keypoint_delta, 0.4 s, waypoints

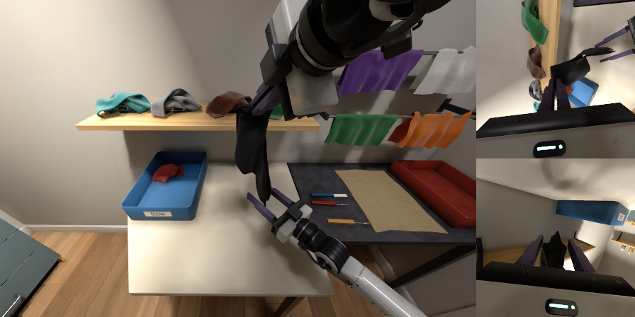R 70 432 369, -63 1 78, -78 1 -63, 65. L 42 120 334, -25 65 72, 21 76 -61, 6. Base. Head 0 38. Camera 576, 0 61 79, 100 0 0

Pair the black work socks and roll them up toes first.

R500500500491500492509500507 L500500500499496503501503497
